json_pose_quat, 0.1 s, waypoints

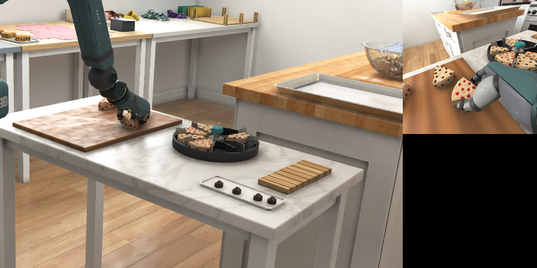R 673 -133 36, 55 42 -72, 44 -88 -17, 32, tips 15 14 125, 15 79 126, 6 44 69. Base. Camera -882 -834 534, 91 28 -30, 32 -94 8
{"arm": {"position": [0.673, -0.133, 0.036], "rotation": [0.162, -0.910, -0.181, -0.336], "gripper": 0.032, "thumb": [0.015, 0.014, 0.125], "index": [0.015, 0.079, 0.126], "middle": [0.006, 0.044, 0.069]}, "base": [0.000, 0.000, 0.000]}

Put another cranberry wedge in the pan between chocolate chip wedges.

{"arm": {"position": [0.672, -0.133, 0.035], "rotation": [0.163, -0.911, -0.181, -0.332], "gripper": 0.060, "thumb": [0.015, -0.006, 0.124], "index": [0.015, 0.098, 0.126], "middle": [0.006, 0.044, 0.075]}, "base": [0.000, 0.000, 0.001]}
